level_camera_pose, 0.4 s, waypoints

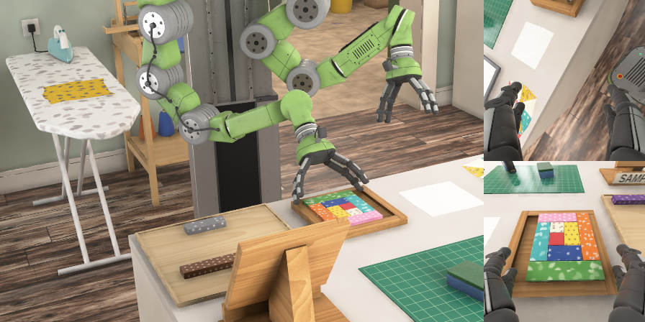R 167 813 1718, 27 64 -72, -93 -2 -36, 126, tips 18 -86 138, 18 85 139, -18 85 140, -18 -85 140. L 400 727 1998, 1 88 -48, -73 33 59, 126, tips 18 74 147, 18 -74 147, -18 -74 147, -18 74 147. Base. Camera 857, -2 39 92, 100 6 0
R542703679527564428407498464126t500500500i500500500m500500500r500500500 L600682750501588452427533559126t500500500i500500500m500500500r500500500 B500500500

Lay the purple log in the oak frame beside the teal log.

R540695676526565429407498464126t500494496i500507495m500508494r500492494 L600682750501588453427533559126
